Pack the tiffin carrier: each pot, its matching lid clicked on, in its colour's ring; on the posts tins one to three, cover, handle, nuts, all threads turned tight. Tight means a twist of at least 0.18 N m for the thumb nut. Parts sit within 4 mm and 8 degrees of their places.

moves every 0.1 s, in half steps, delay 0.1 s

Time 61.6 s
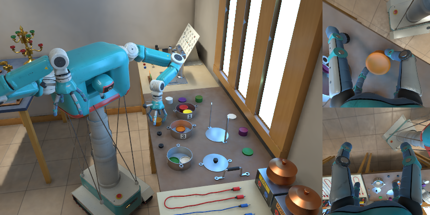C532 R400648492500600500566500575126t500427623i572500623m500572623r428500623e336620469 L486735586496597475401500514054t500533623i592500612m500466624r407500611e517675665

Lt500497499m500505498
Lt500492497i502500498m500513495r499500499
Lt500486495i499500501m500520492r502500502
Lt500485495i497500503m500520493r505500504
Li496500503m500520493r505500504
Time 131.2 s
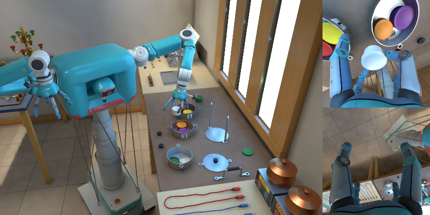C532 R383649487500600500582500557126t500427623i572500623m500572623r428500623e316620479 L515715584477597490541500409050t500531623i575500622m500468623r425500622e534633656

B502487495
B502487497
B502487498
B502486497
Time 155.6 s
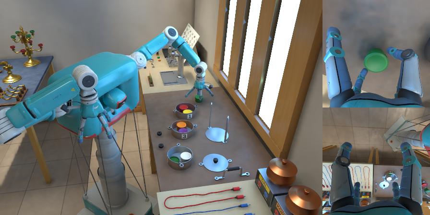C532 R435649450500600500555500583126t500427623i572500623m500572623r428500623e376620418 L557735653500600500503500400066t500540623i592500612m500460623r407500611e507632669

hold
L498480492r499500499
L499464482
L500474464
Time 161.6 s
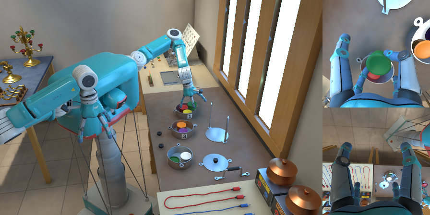C532 R435649450500600500555500583126t500427623i572500623m500572623r428500623e376620418 L540715597525597501504500400049t500531623i576500622m500469623r424500622e515636662

L466486400
L466486402
L466486400
L466486400e543534388
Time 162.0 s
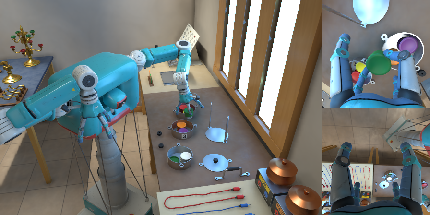C532 R435649450500600500555500583126t500427623i572500623m500572623r428500623e376620418 L533713575525597501505500400049t500531623i576500622m500469623r424500622e529649645

L466486402
L464484402
L464486402500498500500
L466486402
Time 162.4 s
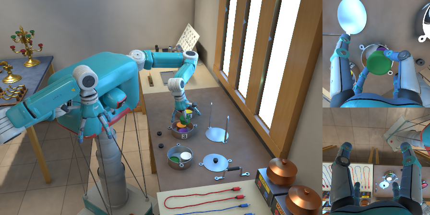C532 R435649450500600500555500583126t500427623i572500623m500572623r428500623e376620418 L527711556525597501505500400049t500531623i576500622m500469623r424500622e537655621

L466486402
L466488402e493490394
L466492402498500500500e487476397
L466498400e477486397
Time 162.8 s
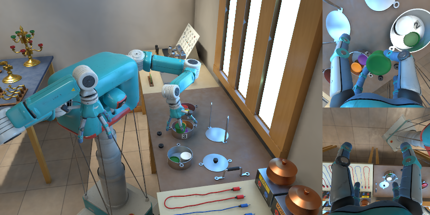C532 R435649450500600500555500583126t500427623i572500623m500572623r428500623e376620418 L519708531525597502506501400049t500531623i576500622m500469623r424500622e537657596

L466508404
L470528413
L475544425
L482550453
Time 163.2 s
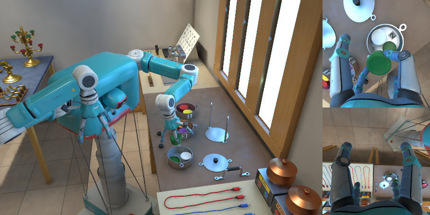C532 R435649450500600500555500583126t500427623i572500623m500572623r428500623e376620418 L512711510525597502506500400049t500531623i576500622m500469623r424500622e531656575

L491546480498498500500
L496526494
hold
L500496502
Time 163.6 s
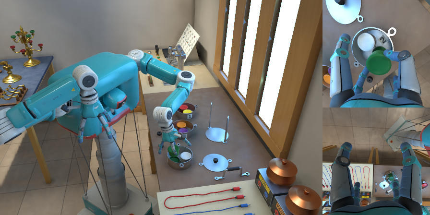C532 R435649450500600500555500583126t500427623i572500623m500572623r428500623e376620418 L510721503525597502507500400049t500531623i575500622m500469623r424500622e526662569

hold
hold
hold
hold
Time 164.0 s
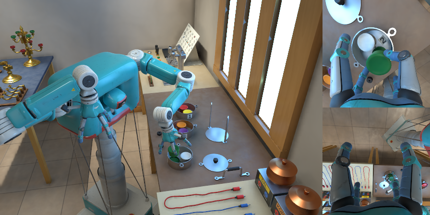C532 R435649450500600500555500583126t500427623i572500623m500572623r428500623e376620418 L510721504525597501507500400049t500531623i575500622m500469623r424500622e526662569

L500510508502502504500
L501524514502502506500
L502536510
L500540502
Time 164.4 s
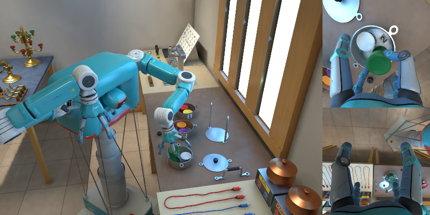C532 R435649450500600500555500583126t500427623i572500623m500572623r428500623e376620418 L511724505522597502506501400049t500531623i575500622m500469623r424500622e527663570

L498536500
L498528502
L498520502
L498516502t500488496m500516495
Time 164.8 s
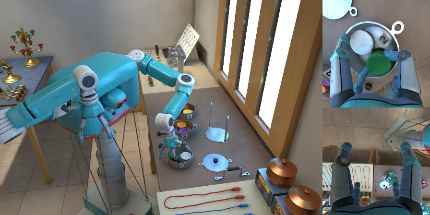C532 R435649450500600500555500583126t500427623i572500623m500572623r428500623e376620418 L511731505522598502506501400049t500531623i575500622m500469623r424500622e526668571

Lt500496499m500505499
Lt500501500m500499500
Lt500502500m500498500
Lt500503500m500497500
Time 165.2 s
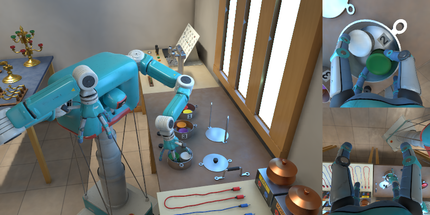C532 R435649450500600500555500583126t500427623i572500623m500572623r428500623e376620418 L511734505522598502506501400051t500532623i575500622m500468623r424500622e525669571

Lt500504500m500496500
Lt500504500i510500495m500495500r490500495
L500498500i515500491m500495500r487500493
Li514500491r485500490
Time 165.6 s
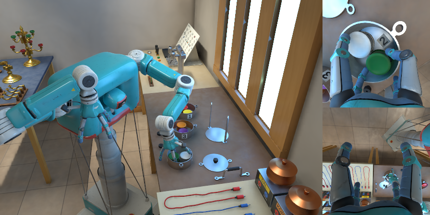C532 R435649450500600500555500583126t500427623i572500623m500572623r428500623e376620418 L510734505522598502506500400059t500536623i577500621m500465623r422500621e525669571

Li512500491m500496499r489500492
hold
Li505500496r494500495
Lm500497500r497500497
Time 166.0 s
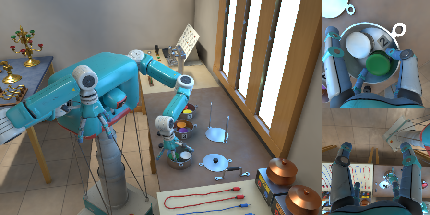C532 R435649450500600500555500583126t500427623i572500623m500572623r428500623e376620418 L511734505522598502506500400061t500537623i592500612m500463623r409500613e525669571

Lt500502500i502500498r498500498
hold
Li501500499
Lt500502500m500498501r499500499
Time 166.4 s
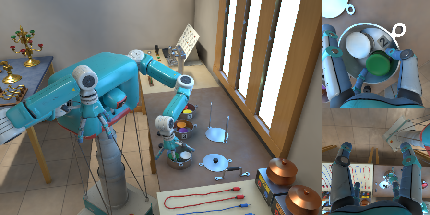C532 R435649450500600500555500583126t500427623i572500623m500572623r428500623e376620418 L511734505522598502506500400062t500537623i596500609m500462622r405500609e525669571

Lt500502500
Lm500498501
Lt500502500
L498492500
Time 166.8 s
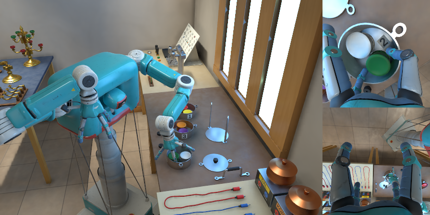C532 R435649450500600500555500583126t500427623i572500623m500572623r428500623e376620418 L511734505522598502506500400063t500538623i596500608m500462623r404500609e525669571

L498480500
L498468502m500499500
L500464502t500499500m500501499
L500464504
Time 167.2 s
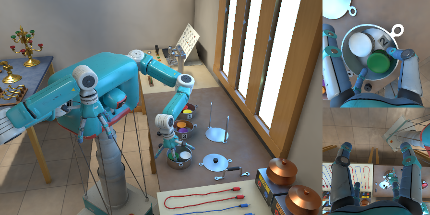C532 R435649450500600500555500583126t500427623i572500623m500572623r428500623e376620418 L510732505522598502506500400065t500539623i596500608m500460624r404500608e526667571

L500466510m500502500
L499468520
L499474530
L499482532
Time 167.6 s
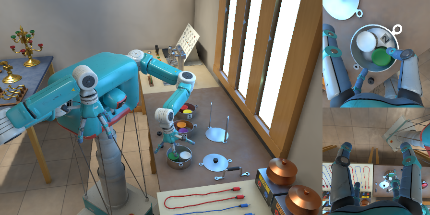C532 R435649450500600500555500583126t500427623i572500623m500572623r428500623e376620418 L510724507522598502506500400063t500538623i596500608m500462623r404500608e528663572

L497490520
L498496506
hold
hold
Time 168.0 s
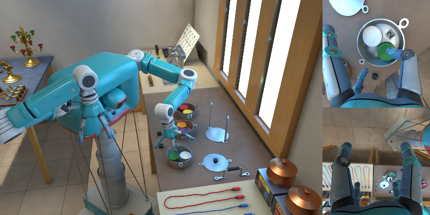C532 R435649450500600500555500583126t500427623i572500623m500572623r428500623e376620418 L510722512522598502506500400062t500538623i596500608m500462623r404500608e530662576

Lt500501501m500498500
Lt500515502i502500498m500485502r498500498
Lt500539497i505500495m500460497r495500495
Lt500555484i508500492m500443483r492500492
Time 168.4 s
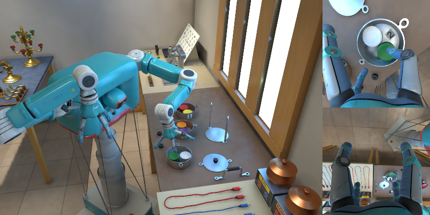C532 R435649450500600500555500583126t500427623i572500623m500572623r428500623e376620418 L510722512522598502506500400064t500539624i596500608m500462623r404500608e530662576

Lt500548477i507500492m500449475r493500492
Lt500530477m500468476r495500494
hold
Lt500505494
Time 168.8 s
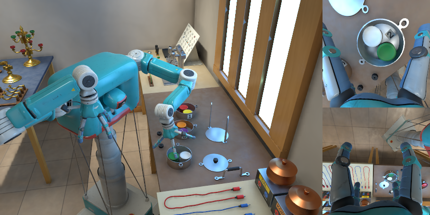C532 R435649450500600500555500583126t500427623i572500623m500572623r428500623e376620418 L510722512522598502506501400126t500597608i603500601m500404609r397500601e530662576

Lt500504496
Lt500504495
L500496508t500497503i498500502m500501502r503500504
L505496532500502502500t500488510i491500507m500508507r510500509
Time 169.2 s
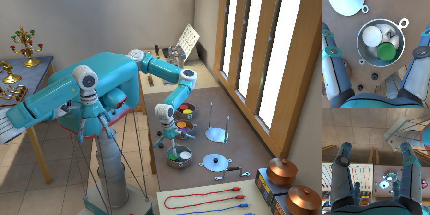C532 R435649450500600500555500583126t500427623i572500623m500572623r428500623e376620418 L510722512522598502506501400126t500604600i602500603m500398603r397500602e530662576

L511494559500502504500t500490508i492500506m500510507r511500508
L516494583498502506500t500495502i495500503m500511508r511500508
L520492595500504506500i500500499m500512508r511500508
L522492601500504506500t500502496i502500497m500512508r512500508
